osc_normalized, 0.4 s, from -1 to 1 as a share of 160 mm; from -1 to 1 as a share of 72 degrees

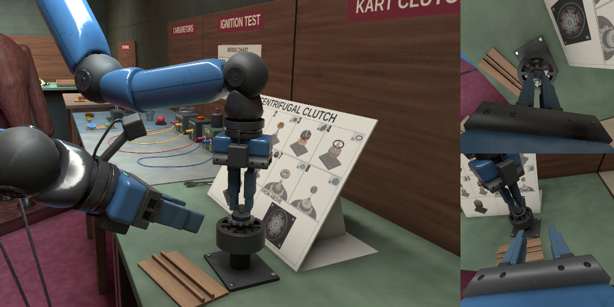R 528 -25 1006, 54 69 -48, 79 -62 0, 44. L 572 130 971, -1 1 -100, 100 4 -1, 16. Base. Camera 744 -508 1234, -28 93 -25, 96 30 2

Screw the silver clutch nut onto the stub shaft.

[0.000, 0.000, 0.000, 0.000, 0.000, 0.000, 0.06, 0.001, 0.001, -0.002, -0.007, 0.003, -0.654, 0.74, 0.000, 0.000, 0.000]
